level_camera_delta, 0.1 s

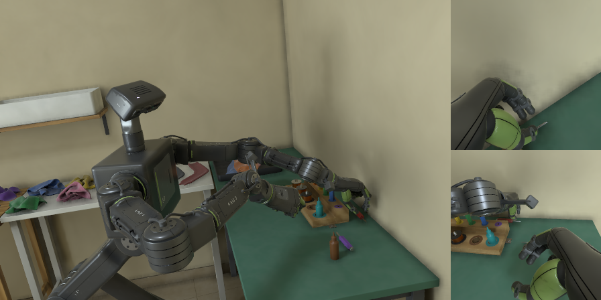R 120 513 1043, 3 77 63, 100 0 -5, 35, tips 15 22 124, 24 72 126, 6 71 125, -10 40 66, -22 39 60. L 382 605 1158, 30 95 3, -95 30 -9, 16, tips 15 -31 124, 24 -62 126, 6 -62 125, -10 -40 66, -22 -39 59. Base. Camera 663, -4 29 96, 99 12 0

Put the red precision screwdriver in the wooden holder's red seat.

R500500500500500500501t500500500i500501500m500501500l501500499 L503505501500500501500t500501500i500500500m501500500r500499500l500500500 B500500500
